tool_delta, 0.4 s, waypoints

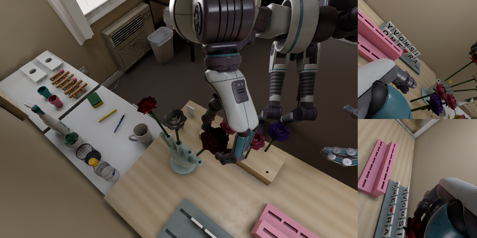R 42 417 202, -36 92 -12, 46 7 -88, 58, tips 21 18 153, 30 98 154, 6 95 155. L 417 559 277, -79 15 60, 52 -34 78, 119, tips 21 14 152, 30 -130 154, 6 -130 154. Base. Camera 807, -9 84 53, 99 11 0

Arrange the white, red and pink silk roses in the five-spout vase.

R491490497506496501485t501509500i500494499m500496499 L500500500t500500500i500500500m500500500 B500500500
